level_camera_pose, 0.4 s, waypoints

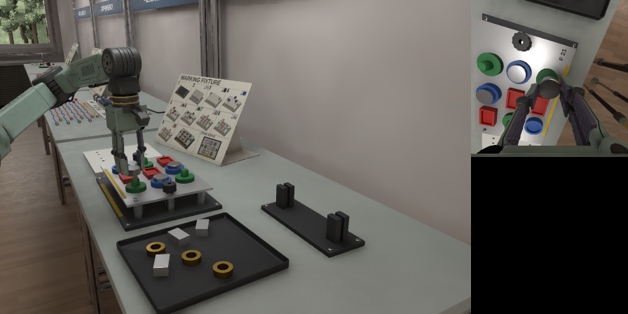R -259 320 924, 0 100 0, -72 0 -69, 38. Base. Camera 1305, 0 31 95, 100 0 0
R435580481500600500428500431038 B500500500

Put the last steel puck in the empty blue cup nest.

R424580504500600500428500431028
